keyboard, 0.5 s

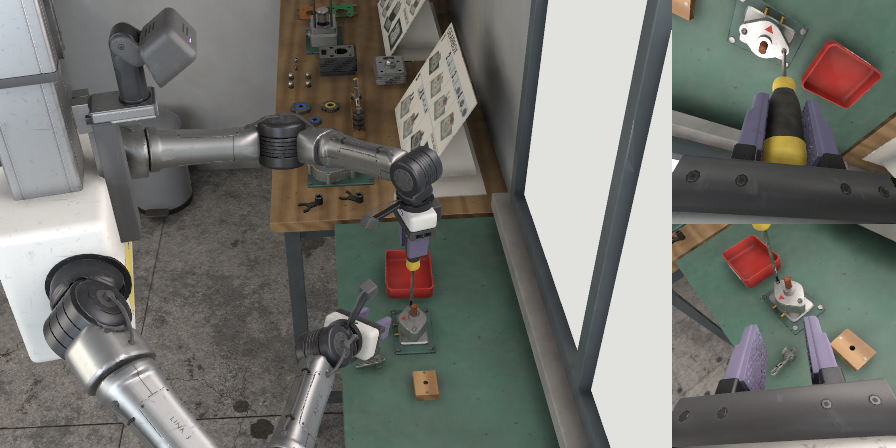R 26 1125 1119, 49 42 76, 84 0 -54, 36. L 111 1073 1278, -1 100 0, -29 0 96, 29. Base. Camera 1280, -2 62 78, 100 4 0

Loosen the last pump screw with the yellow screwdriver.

L> w1 q59 x29
